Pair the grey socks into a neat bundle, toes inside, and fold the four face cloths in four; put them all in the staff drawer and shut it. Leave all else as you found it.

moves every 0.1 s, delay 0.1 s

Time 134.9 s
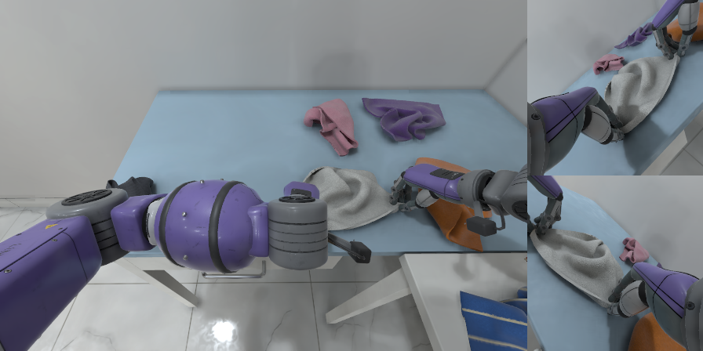C552 R579608315498600506458494591002t515537626i521557626m504553627r487549622e630534234 L523609305501600506479506402002t515464626i521447626m504448626r487451622e443577285 E500552

Rt503527488i499483494m501493495 Lt502478492i499514495m501505496
Rt504537482i498478491m501490494 L500503500t504466486i498520492m501508495
Rt504535483 Lt504462482i498522490m501510495
L500502500t504463482
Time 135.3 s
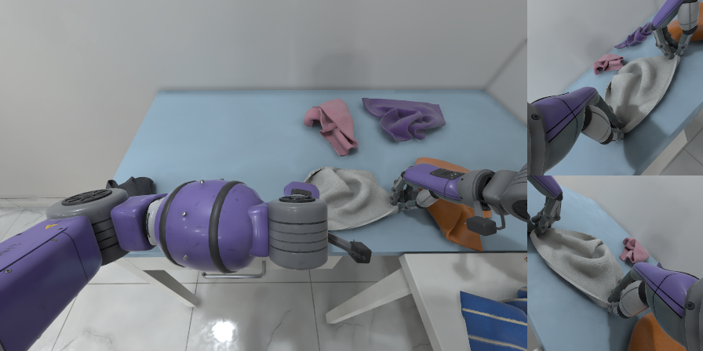C552 R579608315498600505458494591000t516540625i523555626m504552625r487547622e630534234 L522609305501600505479505402000t515464625i522449626m504449625r487453622e443577285 E500552

Lt504463482
L500503500i498522490
R500502499
hold
R500503500
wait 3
R501500500 L499500500500500500500
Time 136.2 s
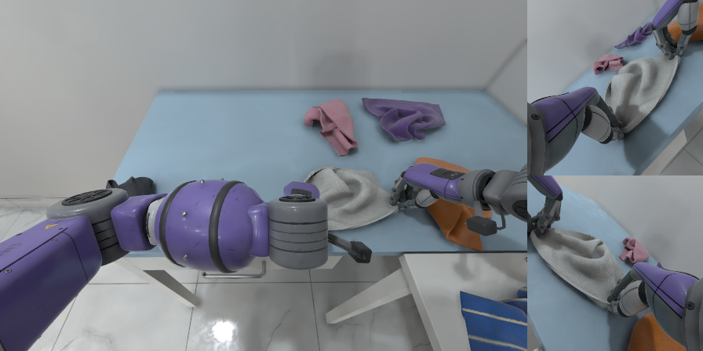C552 R579608315498600505458494591000t516541625i523555626m503551625r487547622e629534234 L523609305501600505479505402000t515463625i521449626m504450625r487453622e443577285 E500552

R501497500500501501500 L499497500501500500500
R501493500502502501500 L500492501502499500500
R501488499503502501500 L500487501503499500500
R501485499503502501500 L500484500503499499500
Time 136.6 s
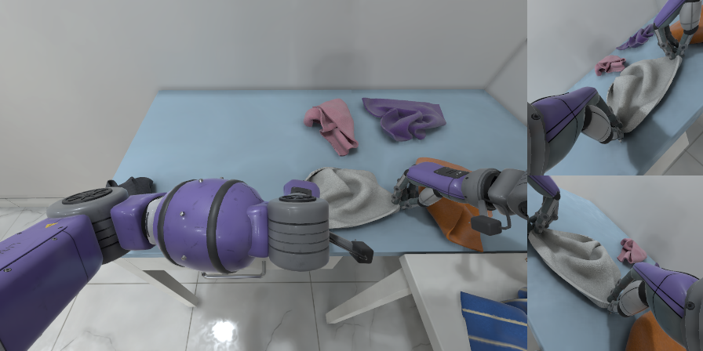C552 R579605315497600507461492592000t516542625i523555626m503551624r487547622e630532232 L522606305501600508480508402000t515463625i521449626m504450625r487453622e443576286 E500552

R501483500503503501500 L500483500504498499500
R501483500503504501500 L500483501504498500500
R502483500503503501500 L500482501504499500500
R502485500503503501500 L500484501503499499500e503492506
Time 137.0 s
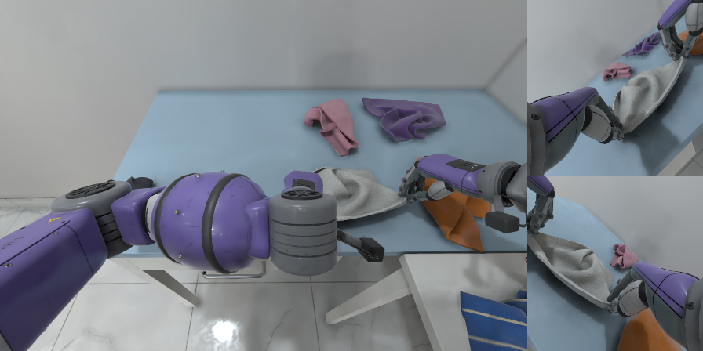C552 R580598315496599512465487593000t516542625i523555626m503551624r487547622e630528228 L522598305502599514482514403000t515463625i521449626m504450625r487453622e445575287 E500552

R501486499503503502500i496479490 L500486501503499499500
R501490500 L499490500502499500500
R501493500501501500500 L500493500501499500500
hold
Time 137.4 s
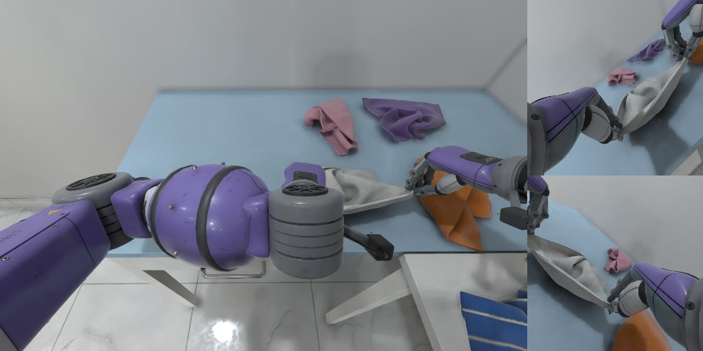C552 R580593315494599515468484593000t515542624i522555626m503551624r487547622e630526226 L522593305503599517484517403000t515463625i521449626m504450625r487453622e446572289 E500552

R500499500 L500499500
hold
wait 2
R500495501501500501500 L499495502501500500500
R499489502502501501500 L498489504502499500500
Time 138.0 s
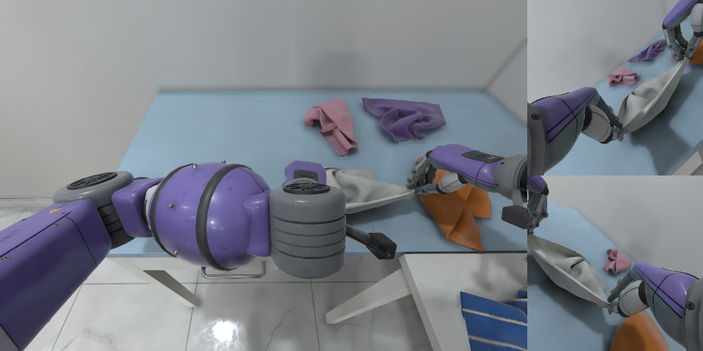C552 R580593315494599516468483593000t515542624i522555626m503551624r487547622e630525226 L522593305503599517484517403000t515463625i521449626m504450625r487453622e446572289 E500552

R498482504503502501500 L497482507503498500500
R497477505504503501500 L496477509504497499500
R496472506505503501500 L494472511505497499500e498476513
R494469508506503501500 L492469513506497500500e493460519
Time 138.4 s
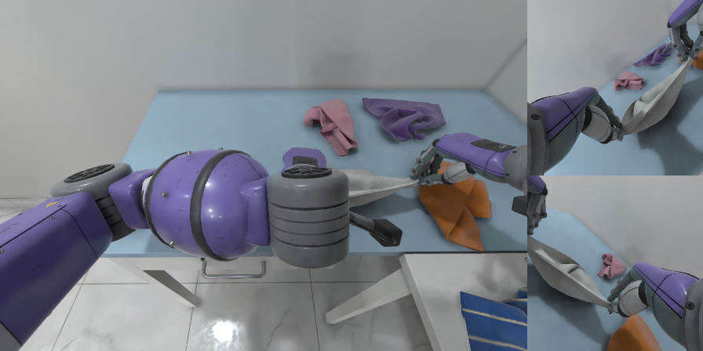C552 R579584317493598521472478593000t515542624i522555626m503551624r487547622e630523224 L521584309503598522487522403000t515463625i521449626m504449626r487453622e447566293 E500552

R492469509506503502500 L490469514506497500500e491457517
R492470509506503502500 L489470514505497499500e490462512
R491471509506503502500 L489471513505497499500t505463482e490469508
R490471509506503501500 L488471514506497500500e489471506
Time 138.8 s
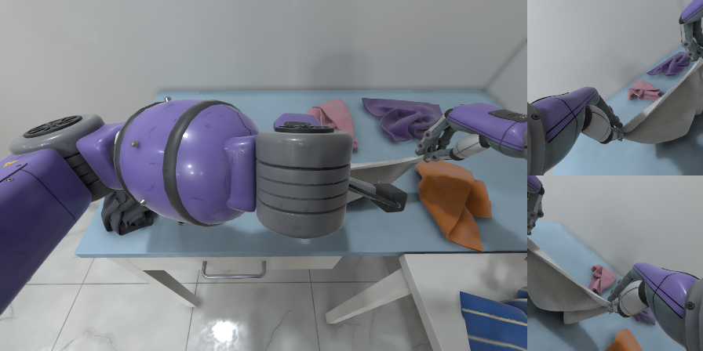C552 R576571321492595530477469592000t515542624i522555626m503551624r487547622e630524224 L516571315503595531492531405000t515463625i521449626m504449626r487453622e442549299 E500552

R488472510506503501500 L486472515506498500500e483468504
R486473510507503501500 L484473515507501499500e475463500
R484472511507502501500 L481472516507502499500e471464496
R482473511507502501500 L480473516507502499500e470475493
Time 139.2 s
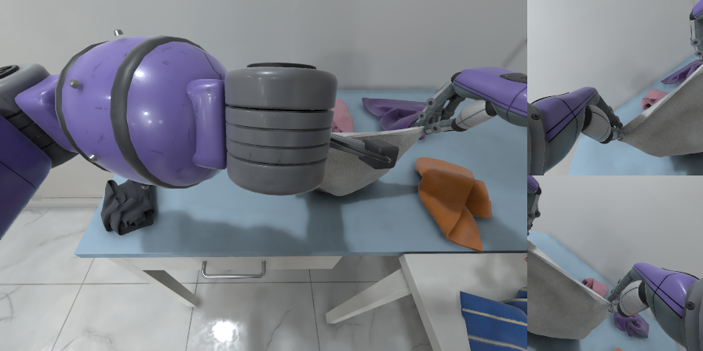C552 R570558326492592539481460590000t515542624i522555626m503551624r487547622e630527230 L510558322503592540493540409000t515463625i521448626m504449626r487453622e433535299 E500552

R480474512507502502500 L479474516507502499500e471484490
R478475512508502502500 L477475516507502499500
R477477511508502501500 L475477515507502499500
R475479511507502501500 L474479515508502500500
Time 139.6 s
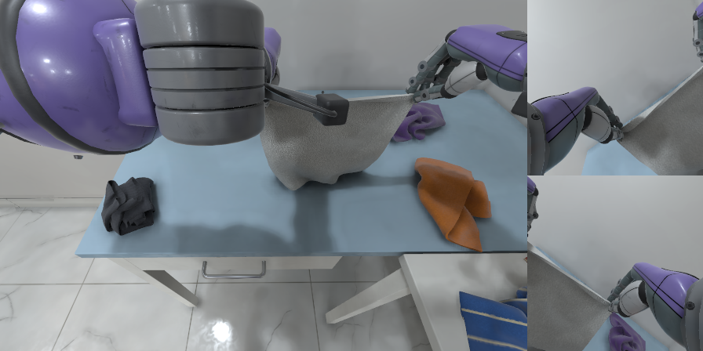C552 R561547331491587549485450585000t515542624i522555626m503551625r487547622e628534243 L500547329505587549491549413000t515463625i521448626m504449626r487453622e419530293 E500552

R475482511507502501500 L474482514507502500500
R474485512507501501500 L473485514507501499500
R473488511505501500500 L472488512506500499500
R471489511504501500500e481508539 L471488512504500499500
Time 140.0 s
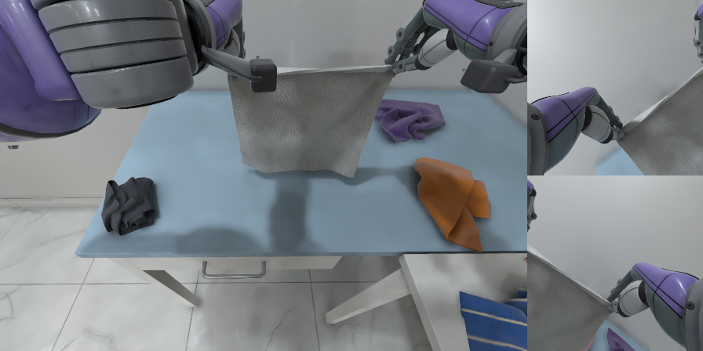C552 R550540336490581557488442580000t515542624i522555626m503551625r487547622e621540260 L489540336507581558490558419000t515463625i521448626m504449626r487453622e407530285 E500552

R470490510504500500500 L469490511503500499500
R469490510504500501500 L468491511504500500500
R466491510504500501500 L466491510504500500500
R465493510504500500500 L465493510504500499500
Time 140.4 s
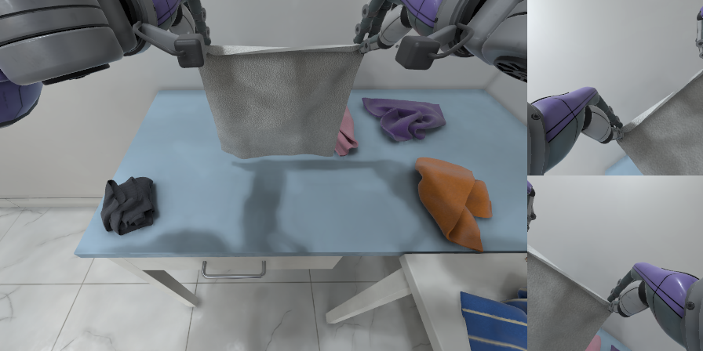C552 R537535341490578562489437577000t515542624i522555626m503551625r487547622e610542275 L475535340507578562490562422000t515463625i521448626m504449626r487453622e395530274 E500552

R467495508504500500500 L467495509504500499500
R471496507503500500500 L471497507503500500500
R478498506502500500500e481500517 L478498504502500500500
R485499504502500500500e488499510 L485499503502500500500
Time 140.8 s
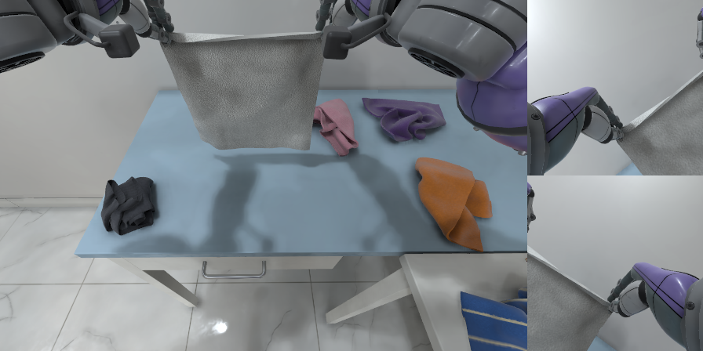C552 R523532344490575565489434574000t515542624i522555626m503551625r487547622e599544286 L462533344508575566490566426000t515463625i521448626m504449626r487453622e388531263 E500552

R492500501 L492499502
hold
R500501500
hold
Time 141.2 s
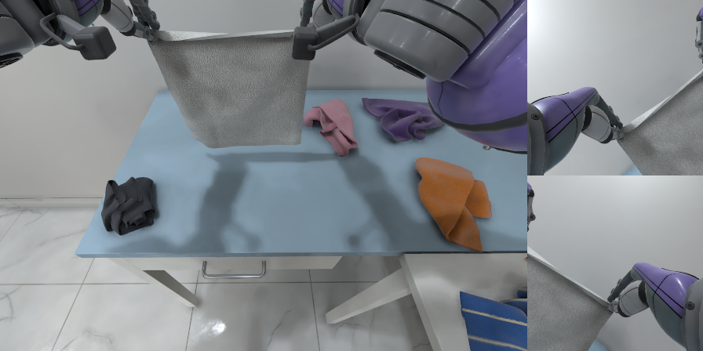C552 R520532345490574566489433573000t515542624i522555626m503551625r487547622e597544287 L459533344508574567490567426000t515463625i521448626m504449626r487453622e387532261 E500552

hold
hold
hold
hold
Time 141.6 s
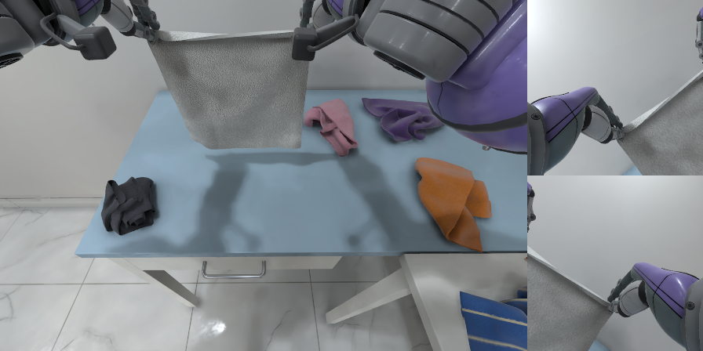C552 R520532345490574566489433573000t515542624i522555626m503551625r487547622e597544287 L459533344508574567490567426000t515463625i521448626m504449626r487453622e387532261 E500552

hold
hold
hold
hold
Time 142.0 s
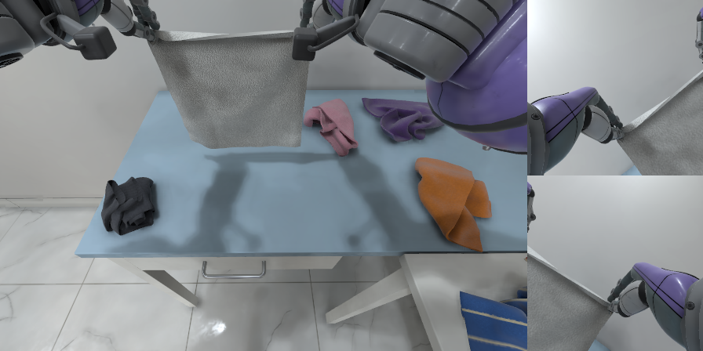C552 R520532345490574566489433573000t515542624i522555626m503551625r487547622e597544287 L459532344508574567490567426000t515463625i521448626m504449626r487453622e387532261 E500552

hold
hold
R500503497499500500500 L499504497499500500500
R500507494497500500500 L500508493497500500500
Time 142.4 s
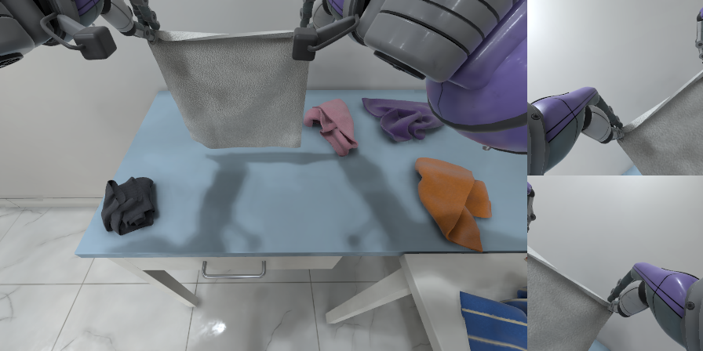C552 R520533345490574566489433573000t515542624i522555626m503551625r487547622e597544287 L459533344508574567490567426000t515463625i521448626m504449626r487453622e386532261 E500552

R500512491495500500500 L500512490495500500500
R499515490493500499500 L501515490493500501500
R499518492492500499500 L501518491492500501500
R499518495491500499500 L501518493491500501500
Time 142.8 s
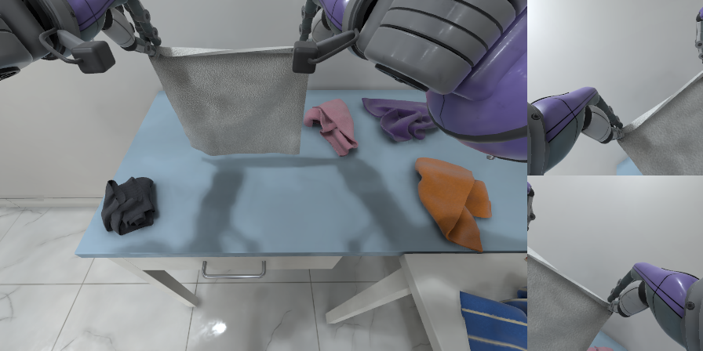C552 R520538341490579560488439579000t515542624i522555626m503551625r487547622e597546287 L459538340507580560490561421000t515463625i521448626m504449626r487453622e386532260 E500552

R499517497491500499500 L500517497491500501500e500497501
R500516500492500498500 L500516500492500501500
R500515507495500499500 L500514506
R500513513e500503499 L500513513498500500500
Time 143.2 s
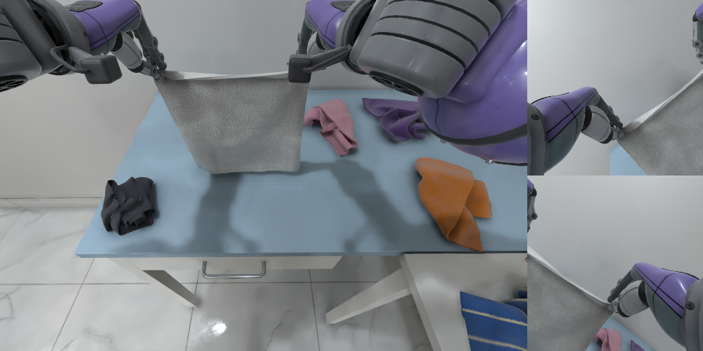C552 R520546340492586550487449585000t515542624i522555626m503551625r487547622e596547287 L459546339507586550489551414000t515463625i521448626m504449626r487453622e386532261 E500552

R500512519e500503499 L500512520
R500510523e498504500 L500511523
R500511523e497505500 L500510523
R500511521 L500511521
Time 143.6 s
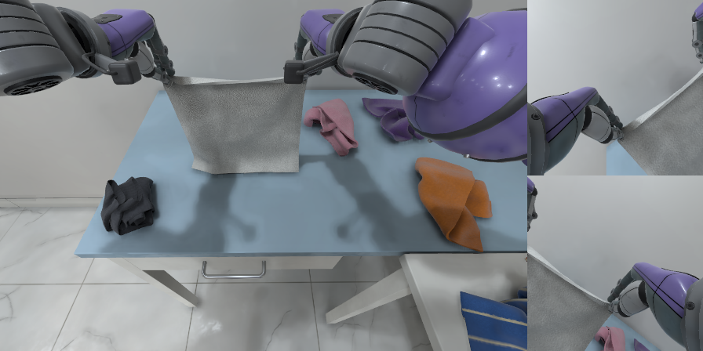C552 R520551348492587549487450586000t515542624i522555626m503551625r487547622e596549287 L459551347507587549490550414000t515463625i521448626m504449626r487453622e389534265 E500552

R500511520 L500511520
R500511519 L500511519
R500511519 L500511519
R500512519 L500512519
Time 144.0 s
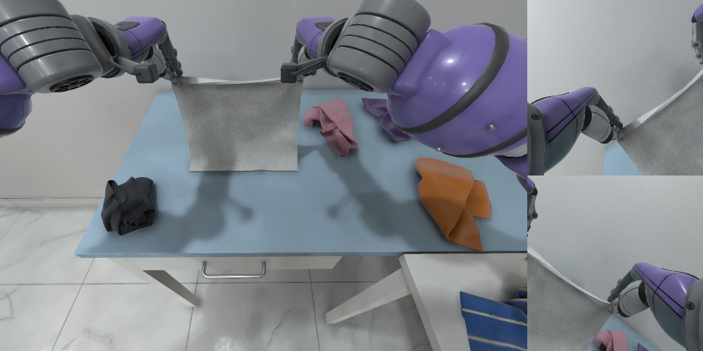C552 R519556357492587549487450586000t515542624i522555626m503551625r487547622e594552287 L459556356507587549490550414000t515463625i521448626m504449626r487453622e392537269 E500552

R499512518 L500512519
R499512518 L500512519
R500513518 L500513518
R501514518e496502502 L500513517
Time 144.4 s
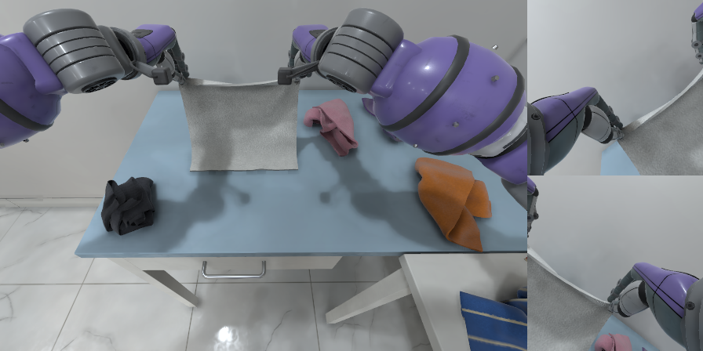C552 R519561365492587549487450586000t515542624i522555626m503551625r487547622e591554288 L459561364507587549489550414000t515463625i521448626m504449626r487453622e395540272 E500552

R500513516 L500512516
R500510513 L500511513e505501506
R500508510 L500508510e503499504
R500506507 L500505507e503502503
